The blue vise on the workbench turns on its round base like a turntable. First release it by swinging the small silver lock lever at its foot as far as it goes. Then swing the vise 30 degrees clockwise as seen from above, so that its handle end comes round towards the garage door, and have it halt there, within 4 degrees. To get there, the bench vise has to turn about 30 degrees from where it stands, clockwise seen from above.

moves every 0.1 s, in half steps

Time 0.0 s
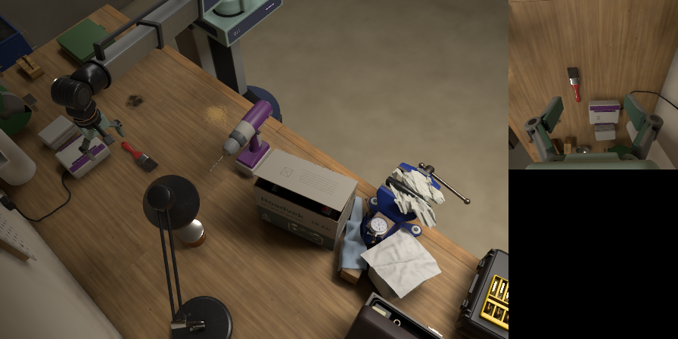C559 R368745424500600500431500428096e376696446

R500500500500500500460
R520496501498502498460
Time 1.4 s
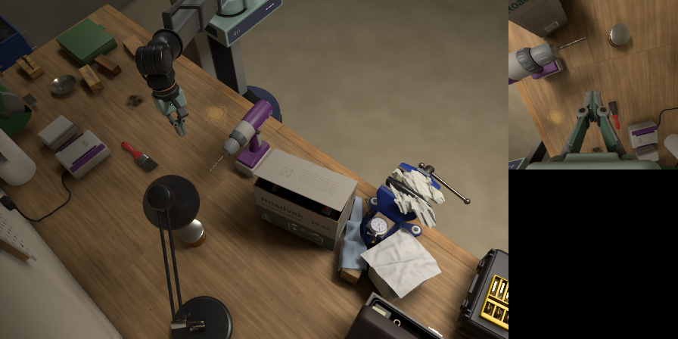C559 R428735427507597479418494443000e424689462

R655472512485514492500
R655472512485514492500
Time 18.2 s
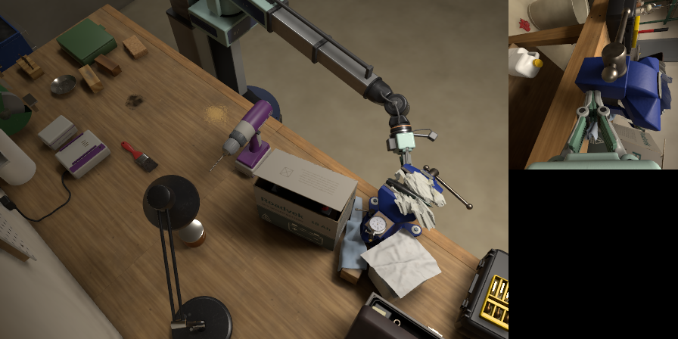C559 R591793413507539408501408461000e571769484

R543500456
R539500455
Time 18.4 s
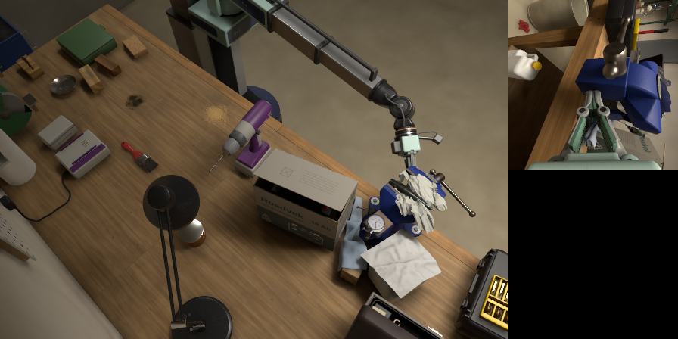C559 R594793410507539408501408461000e574769481

R536500453
R534500451
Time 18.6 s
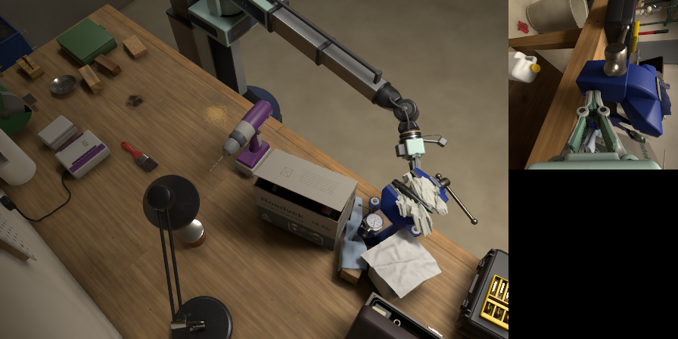C559 R596793407507539408501408461000e576769478

R532500450
R528500454
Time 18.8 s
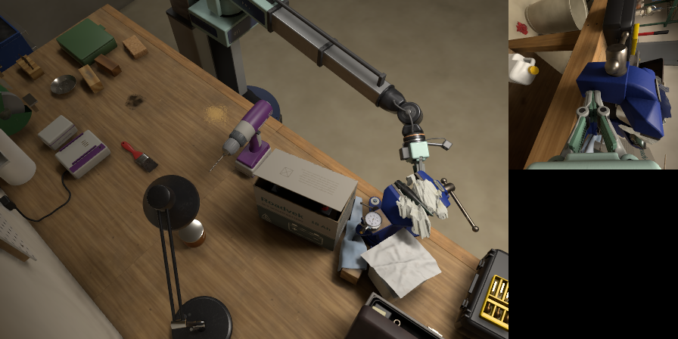C559 R599793404507539408501408461000e579769475

R521500459
R514500470
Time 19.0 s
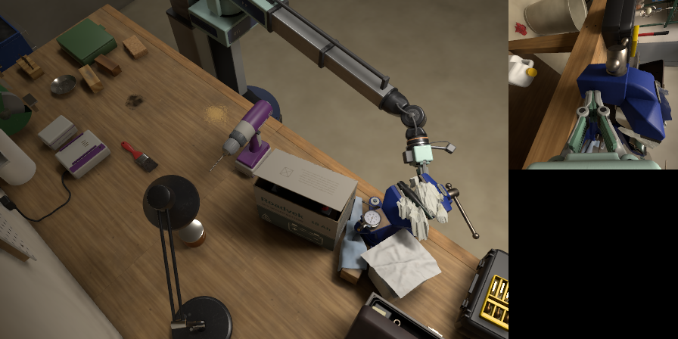C559 R601793401507539408501408461000e581769472

hold
hold
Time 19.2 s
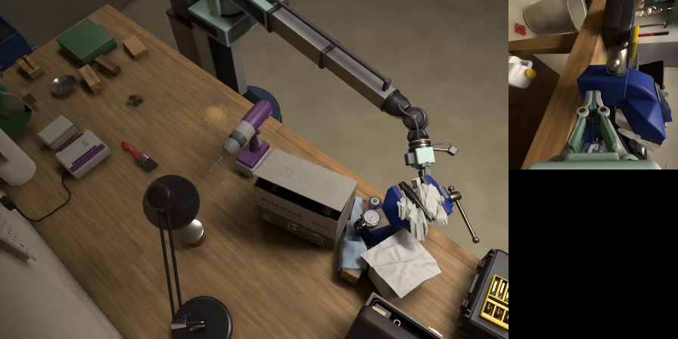C559 R601793400507539408501408461000e581769471

hold
hold
